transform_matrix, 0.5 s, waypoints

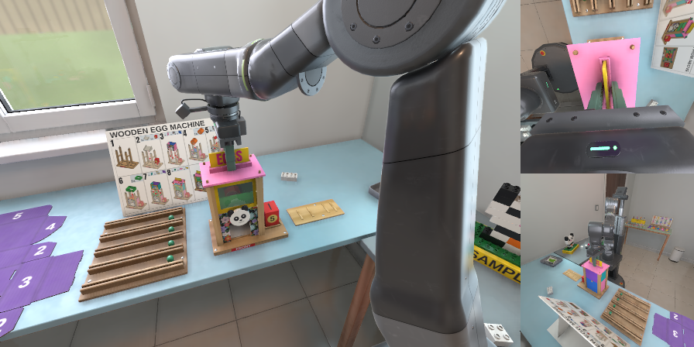R 538 176 1004, 0 0 -100, 100 -1 0, 15. Base. Camera 21 242 1303, 81 -22 -54, -29 -96 -3
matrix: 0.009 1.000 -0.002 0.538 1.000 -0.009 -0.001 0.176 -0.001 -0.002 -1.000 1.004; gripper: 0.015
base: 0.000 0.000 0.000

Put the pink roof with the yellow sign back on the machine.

matrix: 0.009 1.000 -0.002 0.538 1.000 -0.009 -0.002 0.175 -0.002 -0.002 -1.000 0.999; gripper: 0.032
